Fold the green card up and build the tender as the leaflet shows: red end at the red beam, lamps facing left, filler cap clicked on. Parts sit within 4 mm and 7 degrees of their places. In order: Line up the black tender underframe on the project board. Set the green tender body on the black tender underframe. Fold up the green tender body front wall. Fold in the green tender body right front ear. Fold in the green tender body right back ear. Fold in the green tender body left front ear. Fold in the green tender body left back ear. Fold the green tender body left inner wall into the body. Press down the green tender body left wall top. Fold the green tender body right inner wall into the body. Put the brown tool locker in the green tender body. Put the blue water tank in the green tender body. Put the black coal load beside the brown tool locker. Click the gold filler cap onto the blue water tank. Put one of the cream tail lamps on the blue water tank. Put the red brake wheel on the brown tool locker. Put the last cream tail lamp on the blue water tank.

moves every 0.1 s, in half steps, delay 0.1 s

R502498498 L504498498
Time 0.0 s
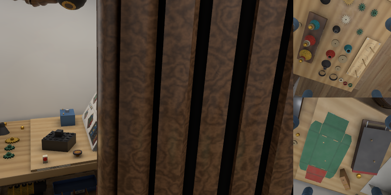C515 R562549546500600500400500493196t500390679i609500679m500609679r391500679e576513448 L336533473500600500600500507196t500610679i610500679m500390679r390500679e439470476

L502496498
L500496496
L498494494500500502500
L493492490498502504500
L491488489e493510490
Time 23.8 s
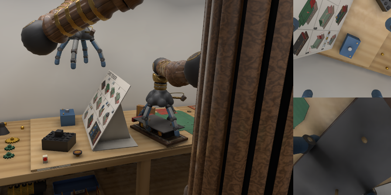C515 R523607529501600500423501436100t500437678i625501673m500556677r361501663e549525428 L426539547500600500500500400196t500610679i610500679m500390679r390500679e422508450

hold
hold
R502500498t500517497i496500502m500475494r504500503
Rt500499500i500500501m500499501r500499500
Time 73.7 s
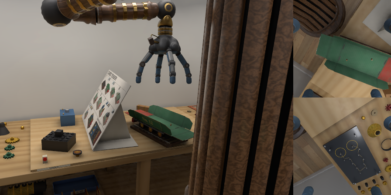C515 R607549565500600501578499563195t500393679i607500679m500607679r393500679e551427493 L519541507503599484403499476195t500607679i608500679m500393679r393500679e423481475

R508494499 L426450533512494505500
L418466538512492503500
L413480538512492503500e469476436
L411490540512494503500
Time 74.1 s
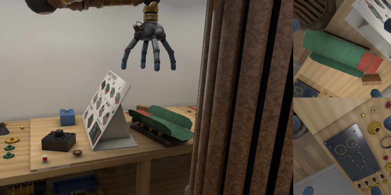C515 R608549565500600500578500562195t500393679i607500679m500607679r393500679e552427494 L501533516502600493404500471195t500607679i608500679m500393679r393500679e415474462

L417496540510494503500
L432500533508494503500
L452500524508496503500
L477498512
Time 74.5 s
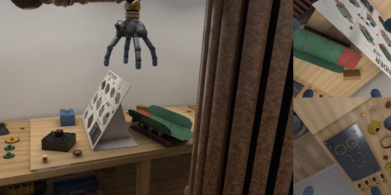C515 R608549565500600500578500562195t500393679i607500679m500607679r393500679e552427494 L486533523501600499405500467195t500607679i608500679m500393679r393500679e411474451

hold
hold
hold
hold
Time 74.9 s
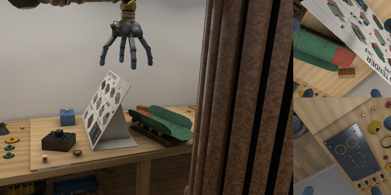C515 R608549565500600500578500562195t500393679i607500679m500607679r393500679e552427494 L484533524500600500406500467195t500607679i608500679m500393679r393500679e411473451

hold
L502498498
hold
R502498496500502502500
R500500494500504502500
R497500492500506502500
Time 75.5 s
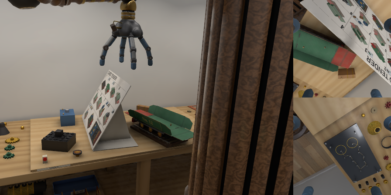C515 R607549565499600500579501561195t500393679i607500679m500607679r393500679e552427494 L484533524500600500406500467195t500607679i608500679m500393679r393500679e411473451

R495500490498508504500e494512498
R495498488498508504500e494514498
R493500488498508504500e494516498
R491500489498510506500e494518498
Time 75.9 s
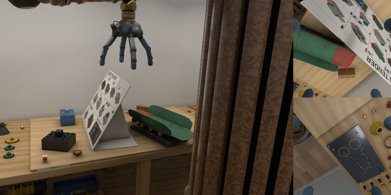C515 R606549563497600499583503556195t500393679i607500679m500607679r393500679e550428493 L484533524500600500406500467195t500607679i608500679m500393679r393500679e411473451

R491498487497512508500e494520500
R491498487497514508500e492518497
R489498487498514506500e492518495
R487498485499514508500e489520493
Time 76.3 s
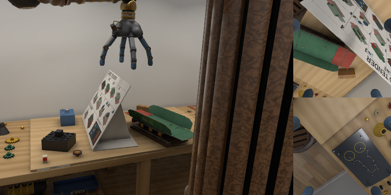C515 R603549561491600498588509547195t500393679i607500679m500607679r393500679e548432491 L484533524500600500406500467195t500607679i608500679m500393679r393500679e411473451

R485496487497516510500e490522495
R485496487497518510500e490524495
R485494487497518510500e490528495
R483492487497518510500e487528491
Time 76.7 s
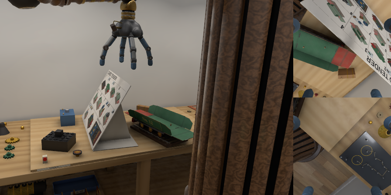C515 R598548558484599497592516535195t500393679i607500679m500607679r393500679e546436489 L484533524500600500406500467195t500607679i608500679m500393679r393500679e411473451

R481490489497518510500e487528489
R481490491499518512500e487532489
R483486493499518512500e485536487
R486486495499518510500e487538489
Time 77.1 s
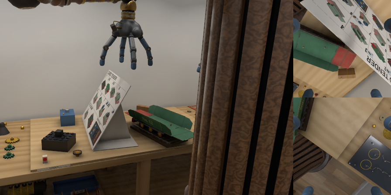C515 R593545557476597499595524521195t500393679i607500679m500607679r393500679e543443486 L484533524500600500406500467195t500607679i608500679m500393679r393500679e411473451

R488484499499516508500e491538493
R490484503501514508500e489540489
R494484504502512506500e491542491
R500482506502510502500e493542492
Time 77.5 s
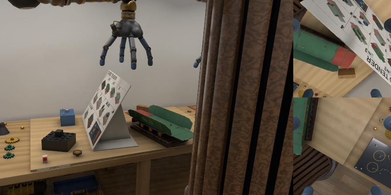C515 R591542558471596502595528511195t500393679i607500679m500607679r393500679e540451484 L484533524500600500406500467195t500607679i608500679m500393679r393500679e411473451

R505482510502508500500e496546494
R507486514504506498500e495550492
R511486515506504494500e497552492
R515484517505502492500e502548498
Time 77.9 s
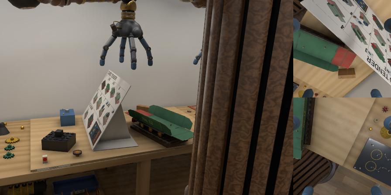C515 R592538561474596506596525507195t500393679i607500679m500607679r393500679e539461481 L484533524500600500406500467195t500607679i608500679m500393679r393500679e411473451

R517486519505500490500e504550500
R520486521507498487500e504548498
R522486523509498485500e504554494
R522484523509498483500e506558494
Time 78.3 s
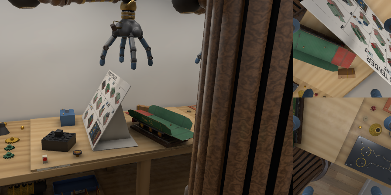C515 R596535566484598510598516508195t500393679i607500679m500607679r393500679e540472480 L484533524500600500406500467195t500607679i608500679m500393679r393500679e411473451

R522484523507496481500e508554495
R520484523507494479500e510554495
R518484523509494479500e512560493
R514484523509494479500e511558491
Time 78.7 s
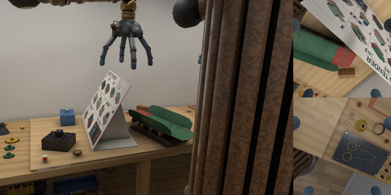C515 R600532572498599515599500512195t500393679i607500679m500607679r393500679e542485479 L484533524500600500406500467195t500607679i608500679m500393679r393500679e411473451

R510484521509492479500e513556491
R507484520508492477500e515558491
R503484518508492477500e517560489
R499486516508492477500e521560490
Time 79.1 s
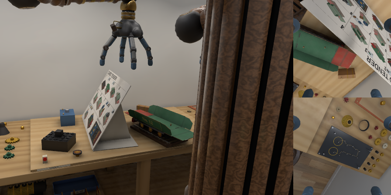C515 R602528578516596522596480518195t500393679i607500679m500607679r393500679e545497477 L484533524500600500406500467195t500607679i608500679m500393679r393500679e411473451

R497486514508490475500e523560488
R495488512508490475500e525560488
R493490511506490475500e527560488
R493494509506490475500e531560490
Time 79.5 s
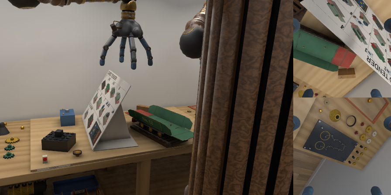C515 R601526581530591527590463523195t500393679i607500679m500607679r393500679e550510474 L484533524500600500406500467195t500607679i608500679m500393679r393500679e411473451

R494494506506490475500e533560490
R496496506506490473500e535558489
R502498504506490472500e539558491
R506498504506490472500e544556493
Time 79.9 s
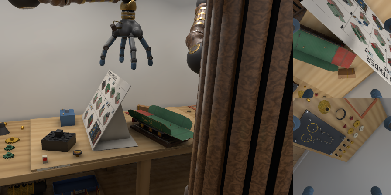C515 R600524583546582534578444528195t500393679i607500679m500607679r393500679e558523472 L484533524500600500406500467195t500607679i608500679m500393679r393500679e411473451

R510500501506492470500e546556493
R514502499506492470500e550554492
R518504499506492468500e552554494
R520502497504492468500e554552494
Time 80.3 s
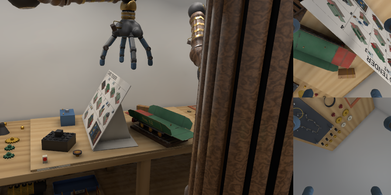C515 R603525583564565541558424530195t500393679i607500679m500607679r393500679e569536469 L484533524500600500406500467195t500607679i608500679m500393679r393500679e411473451

R520504497504492468500e558550494
R518502495504492466500e562546494
R514502495504490466500e564546491
R504502496502486466500e564542493
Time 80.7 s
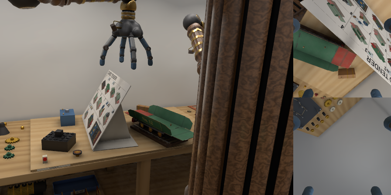C515 R606524583575546548534411531195t500393679i607500679m500607679r393500679e583547467 L484533524500600500406500467195t500607679i608500679m500393679r393500679e411473451

R490500497502484470500e558536496
R474494498502482478500e546524501
R462488503501480486500e535514508
R452482505499478492500e525506516
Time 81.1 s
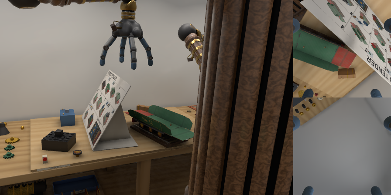C515 R599523584574534558515407535195t500393679i607500679m500607679r393500679e594553467 L484533524500600500406500467195t500607679i608500679m500393679r393500679e411473451

R448478508500478494500e520502521
R444476506500476494500e518498523
R442478504500476496500e518498523
R442482502498476494500e516498521
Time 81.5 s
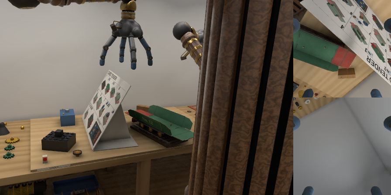C515 R585518586564532570505407537195t500393679i607500679m500607679r393500679e598554471 L484533524500600500406500467195t500607679i608500679m500393679r393500679e411473451

R442484498497476492500e516498521
R441488494497476492500e520498521
R443494492497476492500e521498519
R445498490495476492500e521498519
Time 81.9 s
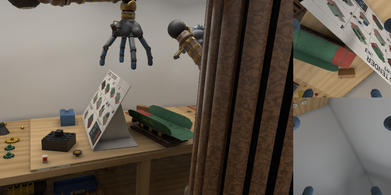C515 R573516586554530579493408539195t500393679i607500679m500607679r393500679e603553475 L484533524500600500406500467195t500607679i608500679m500393679r393500679e411473451

R447504488495476490500e521500519
R453512485493476492500e525500518
R463524489492478497500e529500518
R479532493488482503500e531500518
